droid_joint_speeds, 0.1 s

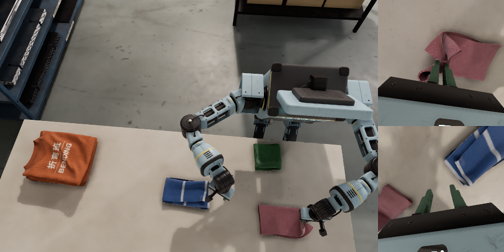R joints 116 60 -83 98 -91 95 -113, 523 -359 971, 4 0 -100, -48 -88 -2, 43. L joints 116 17 -95 75 91 -79 58, 589 57 902, 6 -9 -99, 0 -100 9, 10. Torso joints 410. Base. Camera 897 -434 2418, -45 -7 -89, -10 99 -3

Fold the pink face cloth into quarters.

[0.00, 0.00, 0.00, -0.01, 0.00, 0.00, 0.00, 0.61, 0.10, -0.34, 0.04, -0.19, -0.07, -0.12, 0.16, 0.95, 0.000, 0.000, 0.000, 0.00]
